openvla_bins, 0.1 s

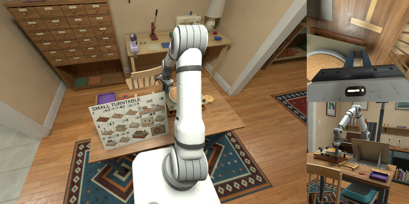R 92 -98 897, 0 62 78, -54 -66 52, 24. Base. Head -11 51. Camera 1546, 0 -62 -78

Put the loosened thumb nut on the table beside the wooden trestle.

128 128 128 128 103 98 33 128 128 128 128 128
